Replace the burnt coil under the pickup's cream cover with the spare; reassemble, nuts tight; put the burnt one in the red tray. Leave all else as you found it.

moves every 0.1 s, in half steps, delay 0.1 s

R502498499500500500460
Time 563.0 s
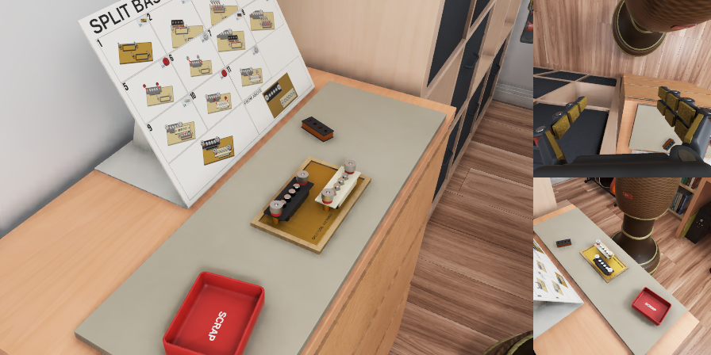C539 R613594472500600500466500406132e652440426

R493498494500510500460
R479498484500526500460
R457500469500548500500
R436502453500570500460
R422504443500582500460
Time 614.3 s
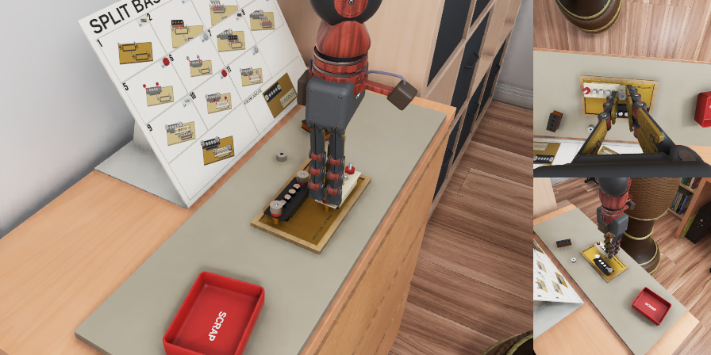C539 R522621401500600501470501405015e592473400

R502496501498380501500
R502496501498380499500
R502496501500380500500
R502496501500380500500
R504496501500380500500
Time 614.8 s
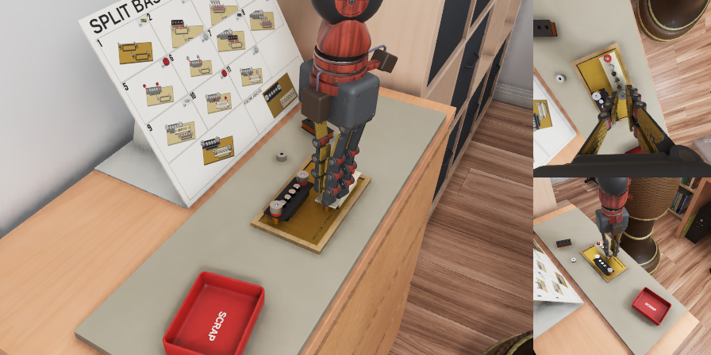C539 R522621401500600500580500440015e592473401

R504496501498380499500
R504496501498380499500
R504496501500380500500
R504496501500378500500
R504496501500380500500
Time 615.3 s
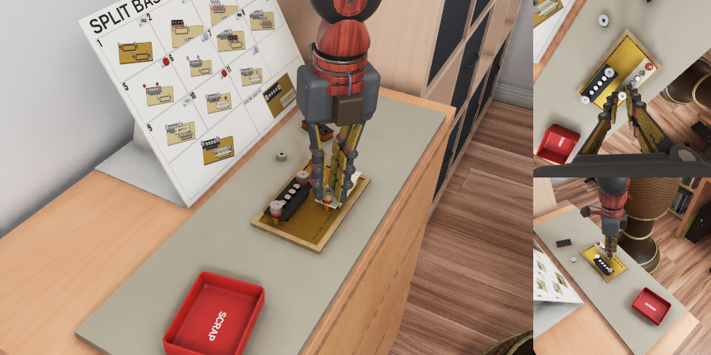C539 R522621401500600500593500536015e592473401

R504496501500380500500
R504496501498388499511
R504496501498430499500
R504496501500476500500
hold
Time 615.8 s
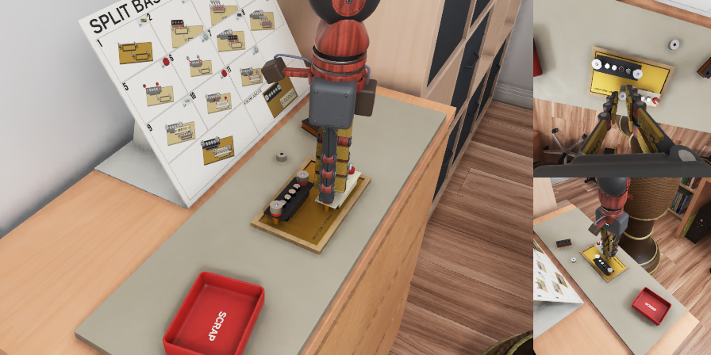C539 R522621401501600500523500597015e592474401

hold
hold
R501496502500508500500
R501496502500548500500
R502496501500594500500
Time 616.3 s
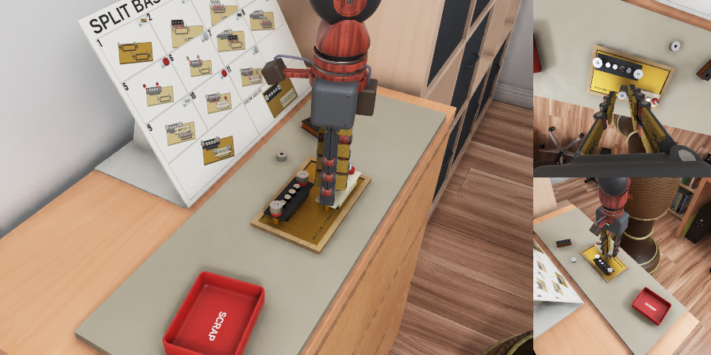C539 R522621401501600500524500597026e592474401

R502498501499616502500
R502496501502620501500
R504496501500620500500
R502496501500620500500
R502498501500620500500
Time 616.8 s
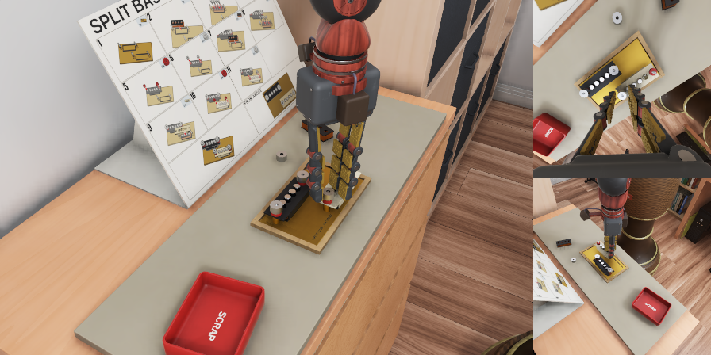C539 R522621401500600499598500521026e592473401

R502496501502620501500
R504496501502620501500
R504496501500620500500
R501498502500620500500
R501496502500620500500
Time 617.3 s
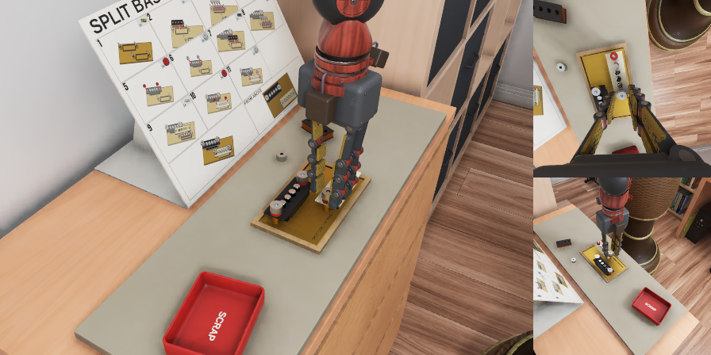C539 R522621401499600500570500428026e593473401

R502496501500620500500
R504496501500620500500
R504496501500620500500
R502496501500620500500
R502496501500620500500
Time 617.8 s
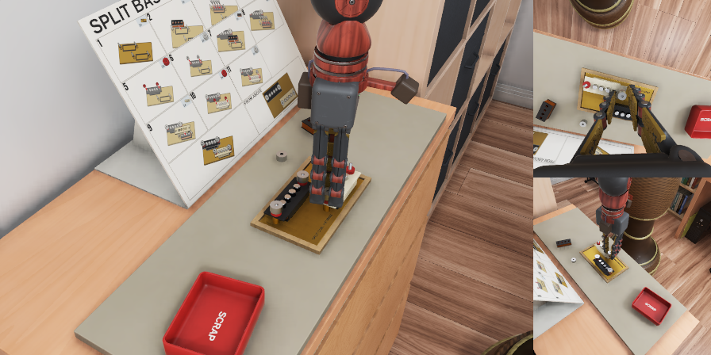C539 R522621401500600500466500406026e592473401

R502496501500620500500
R504496501502620501500
R504496501502620501500
R502496501500620500500
R501496502500620500483
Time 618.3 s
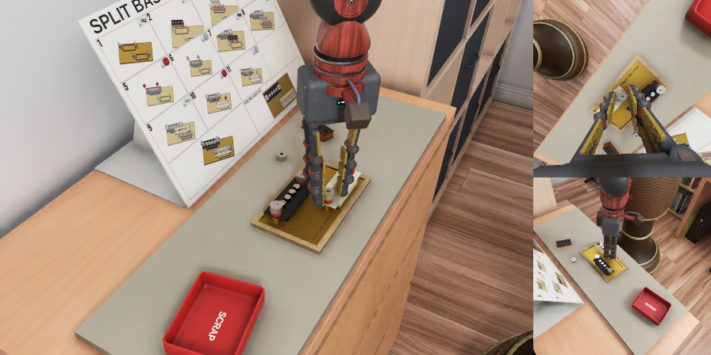C539 R522621401501600501400501501026e592474401

R501498502500618500500
R502496501501610502500
R502496501501570502500
R504496499500526500500
hold
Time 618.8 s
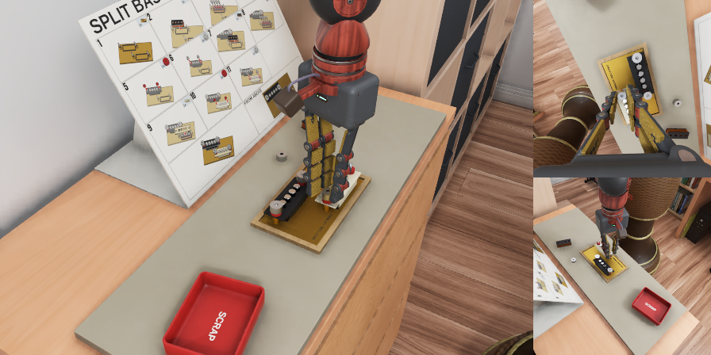C539 R522621401500600500435500576016e592473401

hold
hold
hold
R502496501500450500500
R502496501500400500500
